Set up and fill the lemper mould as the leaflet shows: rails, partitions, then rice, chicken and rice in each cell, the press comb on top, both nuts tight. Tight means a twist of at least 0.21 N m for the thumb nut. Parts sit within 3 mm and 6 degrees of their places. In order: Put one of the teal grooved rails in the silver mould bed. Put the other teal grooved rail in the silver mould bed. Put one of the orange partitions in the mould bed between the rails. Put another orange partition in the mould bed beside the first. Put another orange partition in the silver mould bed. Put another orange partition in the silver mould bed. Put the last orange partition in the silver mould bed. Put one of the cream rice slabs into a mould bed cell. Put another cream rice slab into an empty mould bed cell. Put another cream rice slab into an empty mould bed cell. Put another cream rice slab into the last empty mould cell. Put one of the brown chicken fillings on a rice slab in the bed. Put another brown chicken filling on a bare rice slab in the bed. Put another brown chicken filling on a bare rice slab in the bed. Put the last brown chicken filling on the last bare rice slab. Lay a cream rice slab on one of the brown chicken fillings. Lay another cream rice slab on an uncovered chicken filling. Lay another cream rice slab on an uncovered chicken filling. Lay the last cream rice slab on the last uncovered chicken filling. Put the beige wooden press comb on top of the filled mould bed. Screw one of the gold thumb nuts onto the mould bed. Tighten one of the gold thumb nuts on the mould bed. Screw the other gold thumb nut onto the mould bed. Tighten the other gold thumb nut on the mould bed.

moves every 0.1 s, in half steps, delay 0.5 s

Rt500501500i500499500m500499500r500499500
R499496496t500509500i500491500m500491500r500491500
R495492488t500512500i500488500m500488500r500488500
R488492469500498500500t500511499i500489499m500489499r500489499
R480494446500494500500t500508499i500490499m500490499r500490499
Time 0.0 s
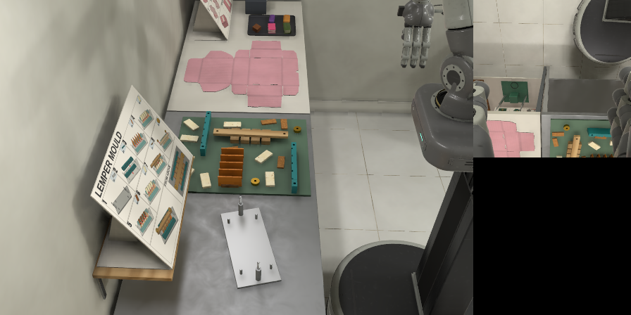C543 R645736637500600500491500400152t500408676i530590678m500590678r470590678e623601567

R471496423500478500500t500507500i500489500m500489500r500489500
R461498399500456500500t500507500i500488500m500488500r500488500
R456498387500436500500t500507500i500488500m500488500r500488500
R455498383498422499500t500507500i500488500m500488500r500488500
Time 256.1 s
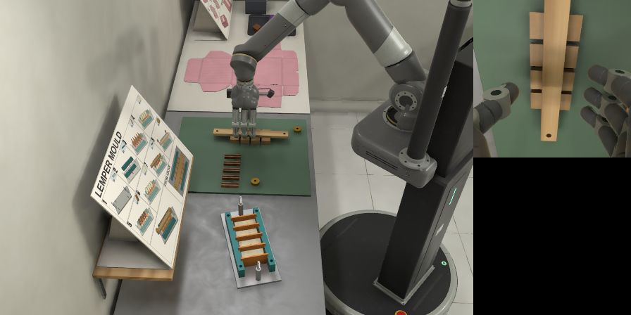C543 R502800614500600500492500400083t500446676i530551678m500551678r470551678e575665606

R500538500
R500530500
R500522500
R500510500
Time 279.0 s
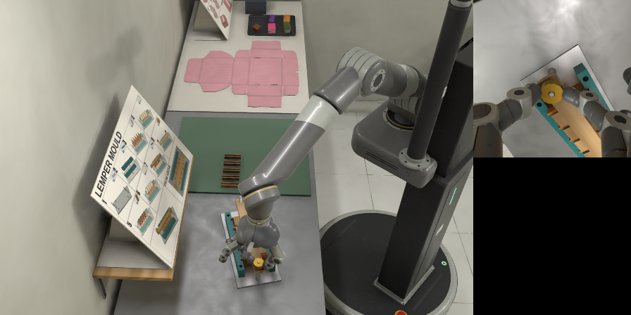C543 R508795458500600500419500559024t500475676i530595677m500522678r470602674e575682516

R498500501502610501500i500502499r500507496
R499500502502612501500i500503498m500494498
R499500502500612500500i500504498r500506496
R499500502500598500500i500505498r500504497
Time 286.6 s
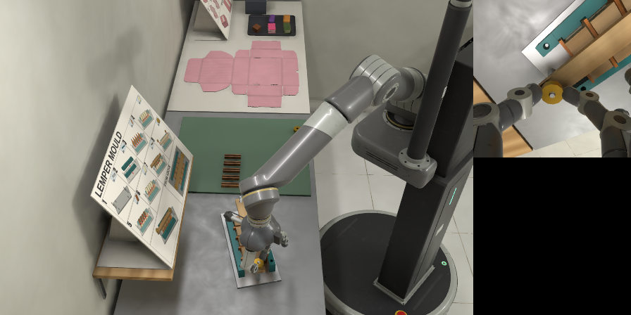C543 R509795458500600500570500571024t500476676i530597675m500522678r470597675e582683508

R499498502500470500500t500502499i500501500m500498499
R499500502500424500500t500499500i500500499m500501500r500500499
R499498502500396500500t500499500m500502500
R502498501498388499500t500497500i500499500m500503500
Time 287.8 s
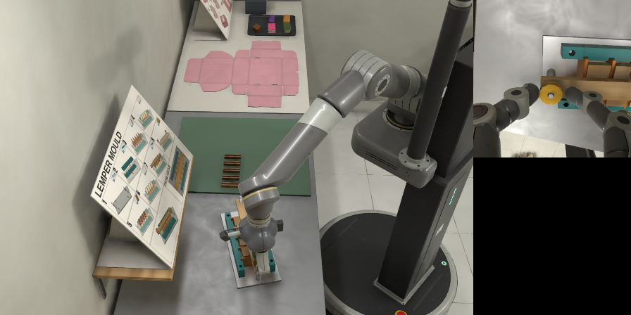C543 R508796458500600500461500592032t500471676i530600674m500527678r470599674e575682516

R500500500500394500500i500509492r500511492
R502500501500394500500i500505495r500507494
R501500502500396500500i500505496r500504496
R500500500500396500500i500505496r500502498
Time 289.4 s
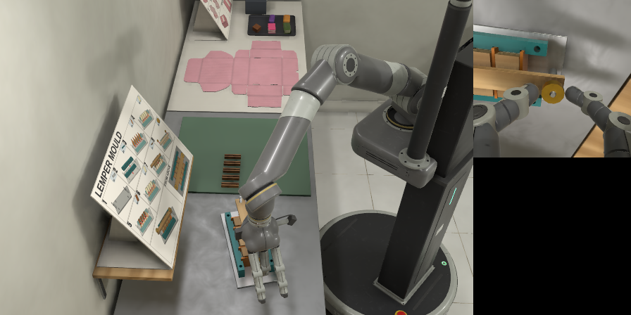C543 R508795458500600500545500411033t500471676i530625657m500527678r470624657e559686533

R502502501501396498500e459542540
R498500501500404500500e452554544
R498500499500442500500e471538529
R501498498500482500500
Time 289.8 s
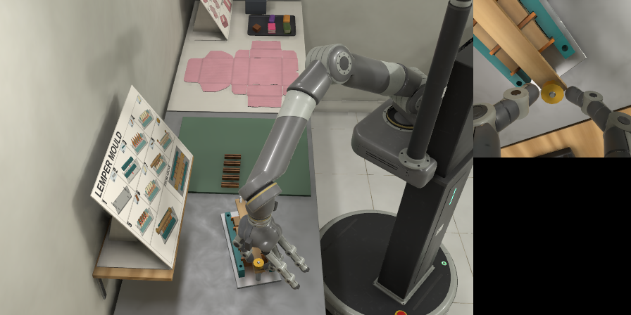C543 R508795458500600500594500467033t500471676i530625657m500527678r470624657e556688536

R502500499500498500500
hold
R499500502500508500500t500504500m500495500
R502500501500546500500t500502499i500499501m500496499r500499501e521472479
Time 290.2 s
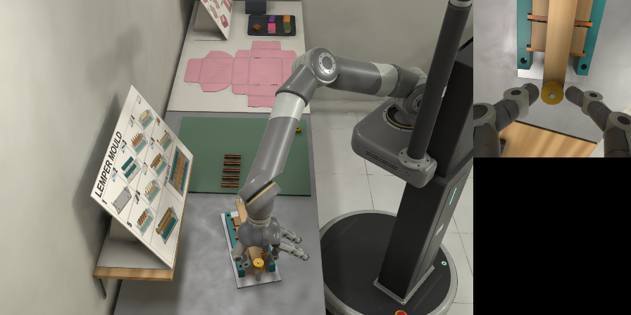C543 R508795458500600500595500532033t500471676i530625657m500527678r470624657e548697543

R502500501500584500500t500502500i500499500m500497500r500501500e544448457
R501496498500600500500t500501499m500498499r500500501e544454457
R498496499500602500500t500504499i500497503m500493498r500496503
R499498502500600500500t500507498i500495504m500489496r500493506
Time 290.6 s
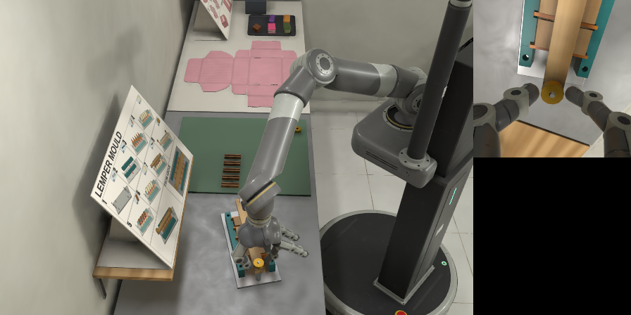C543 R508796458500600500595500531032t500472676i530625657m500526678r470624657e548697543

R499500502500598500500t500508498i500492506m500488496r500492506
R499500502502600501500i500492506r500492506
R499500502502600501500i500492506r500492506
R499498502499600502500i500492505r500492505
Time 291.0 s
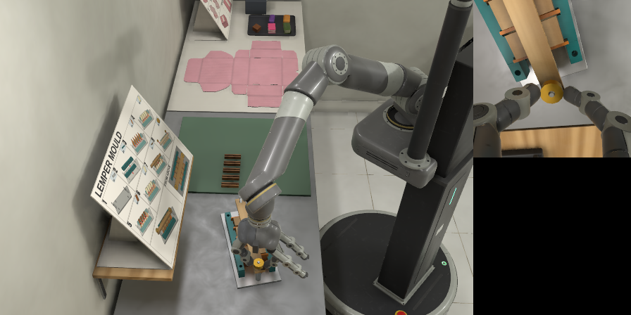C543 R509795457500600500592500462027t500473675i530623658m500524678r470623658e556689536

R499498502499602502500i500492505r500492505
R499500502500604500500i500492505r500492505
R500500500500604500500i500492505r500492505
R499498502500604500500i500492504r500492505
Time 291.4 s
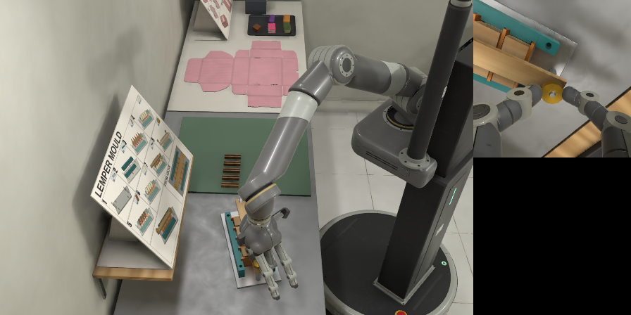C543 R508796458500600501540500408023t500476675i530615665m500522677r470614665e559686532

R499498502500604500500i500492504r500491504
R499500502500604500500i500493504r500493503
R500500500500604500500
R500500500500604500500
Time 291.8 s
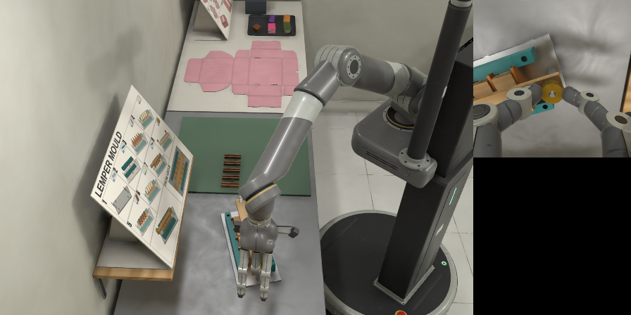C543 R508796458500600500463500407023t500476675i530605671m500522677r470605671e562684529

R500500500499604502500
R500498500499604502500
R500498500500604500500
R499500502500604500500
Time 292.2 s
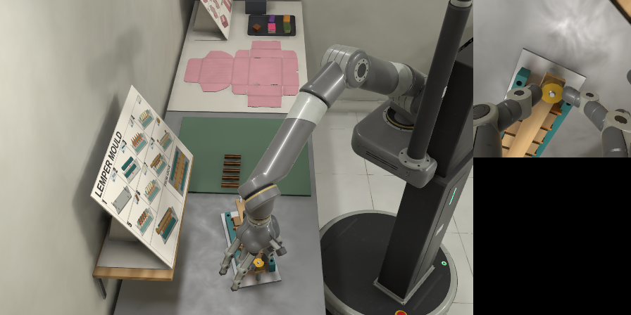C543 R508796458500600500404500472023t500475675i530596676m500522677r470596675e566683525

R500500500500596500500
R500498500500588500500e512500487
R500498500502584501500
R500500500502592501500
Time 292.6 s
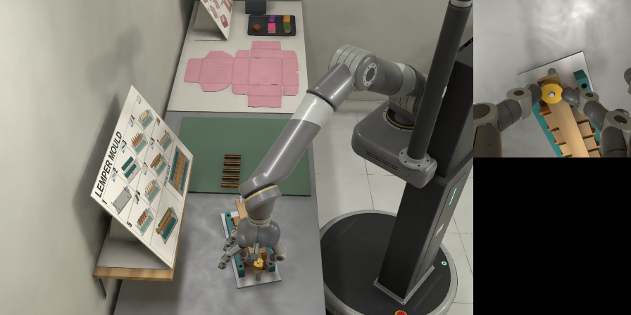C543 R508796458500600500409500541023t500475675i530595676m500521677r470596675e570682520

R500500500499604502500
R499498502499610502500
R500498500500610500500
R498500499502608501500
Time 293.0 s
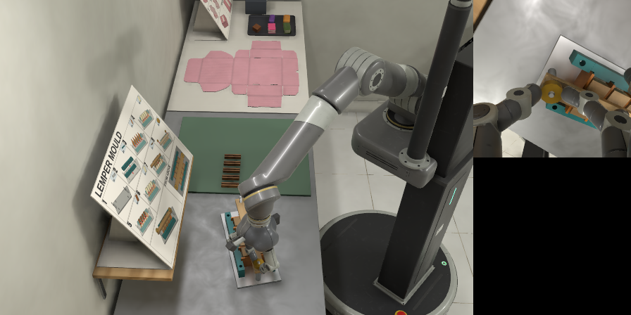C543 R509796458500600500457500590023t500475675i530595676m500521677r470596675e574682517

R498498501502602501500
R500498500500564500500
hold
hold
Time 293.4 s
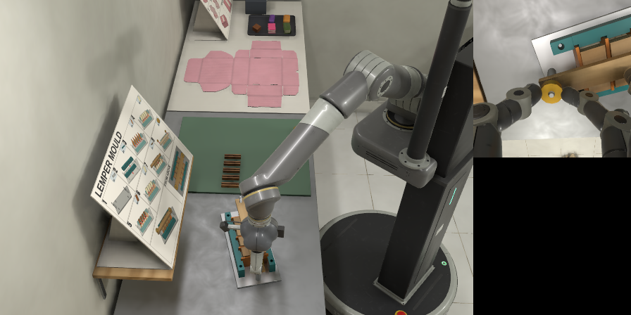C543 R509796458500600500537500593023t500475675i530595676m500521677r470596675e579682512

hold
R499500502500452500500t500503499m500495499
R499500502500406500500t500499500m500499500
R499498502500392500500t500498500m500501500
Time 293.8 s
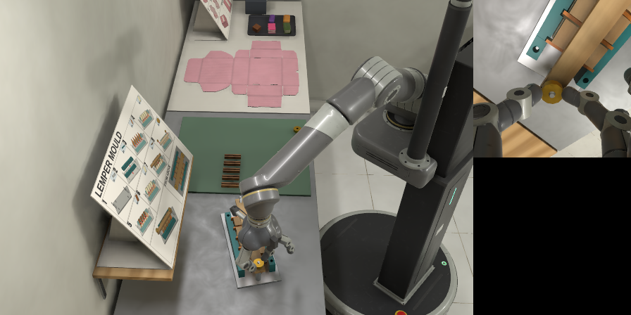C543 R509796458500600500576500564023t500475675i530595676m500522677r470596675e581683508

R500500500500390500500t500497500m500503500
R502500501500390500500
R502500501500390500500
R500498500500390500500
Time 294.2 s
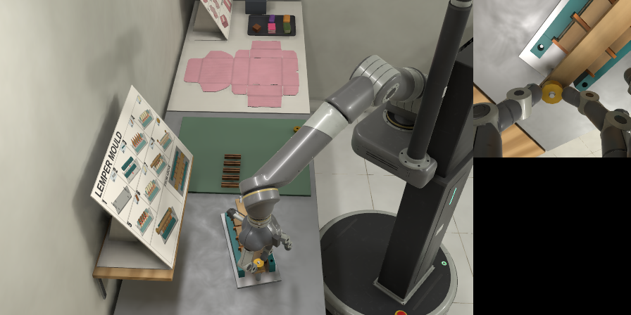C543 R508796458500600500540500592025t500474675i530595676m500523678r470596675e579683511

R500498500501390498500i500507497r500507497
R500500500501392498500i500510495r500510495
R502500501499394498500
R502500501498396499500i500507496m500501500r500507496
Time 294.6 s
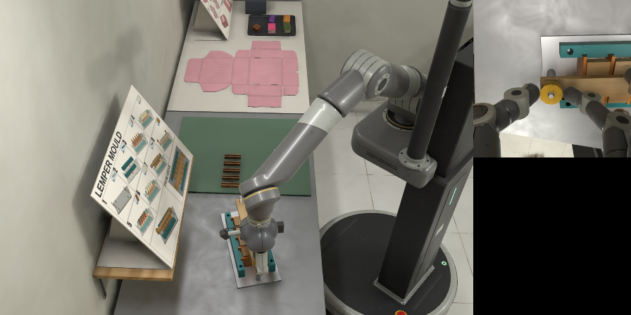C543 R508796458499600500467499595030t500472675i530595676m500525678r470596675e575682516

R499500502500396500500t500499500i500512492r500512492
R500500500500396500500i500514490r500514491
R500500500501396498500i500514490m500501500r500513491
R501500502501396498500i500510492r500510493
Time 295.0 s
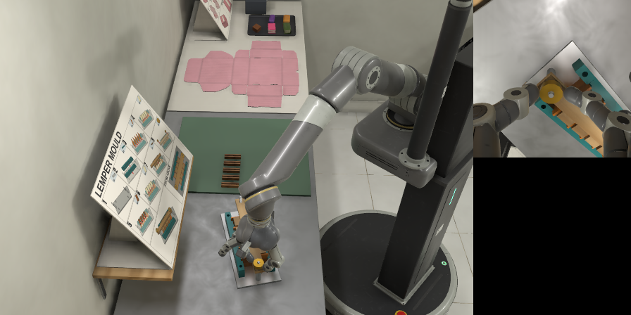C543 R508796458500600500408500539030t500472675i530603672m500525678r470604672e570682521

R500498500500396500500i500507495r500506495
R500500500500396500500
R500500500500396500500i500503497
R500500500500396500500r500501499
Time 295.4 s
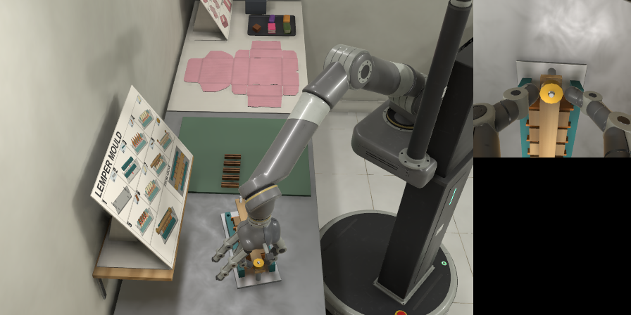C543 R508796458500600500408500461032t500471675i530617663m500526678r470618662e566683525

R502500501500398500500r500501499
R501500502501400498500
R500500500501402498500
R498500499500402500500r500502498
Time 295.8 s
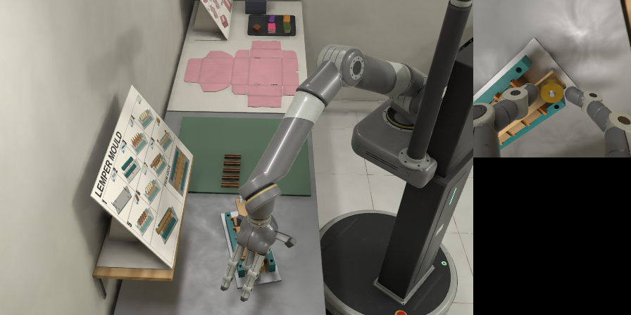C543 R508796458500600500474500403033t500471675i530624658m500527678r470624658e562684529

R500500500500400500500
R502500501500400500500
R500500500500400500500
R500500500500402500500e479518521
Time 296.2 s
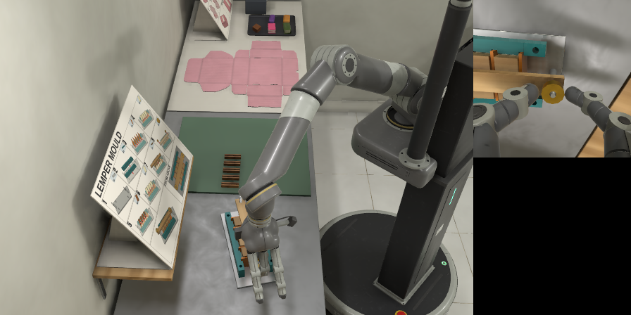C543 R508796458500600500540500408033t500471675i530624657m500527678r470623658e558687533

R502500501500400500500e465534535
R501500502500398500500e454552545
R498498499500424500500e463548535
R498498499500468500500
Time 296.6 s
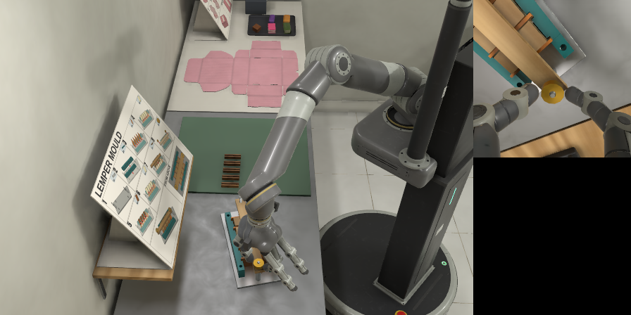C543 R508796458500600500593500462033t500471675i530624657m500527678r470623659e556689536

R501500498500494500500
hold
Rr500502498
R501500502500528500500t500504500m500496500e514480487
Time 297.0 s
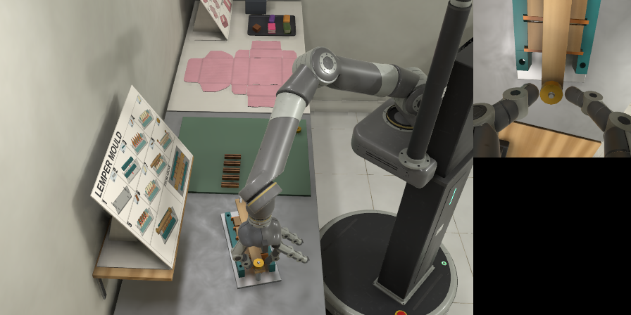C543 R508795458500600500595500531033t500471675i530624657m500527678r470623659e548697544

R502500501500572500500e535454466
R501498498500596500500m500496500e546448455
R500498500500602500500t500501500m500499500
R499498502500602500500t500503499i500497503m500494498r500501499
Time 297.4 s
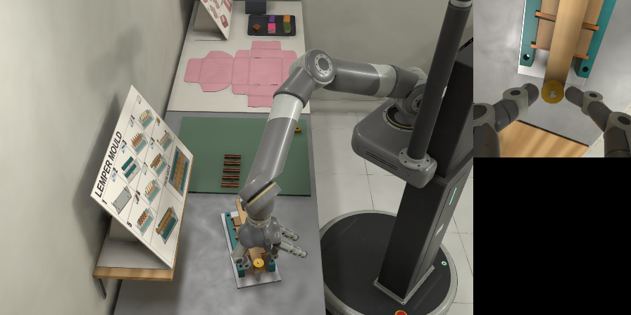C543 R508796458500600500594500534033t500471675i530624657m500527678r470623659e547698544

R499498502500600500500t500506498i500493506m500490497r500497503
R500498500499598502500t500507498m500488496r500493506
R500498500499600502500i500492506r500491507
R499498502500600500500t500507498i500492506r500491506
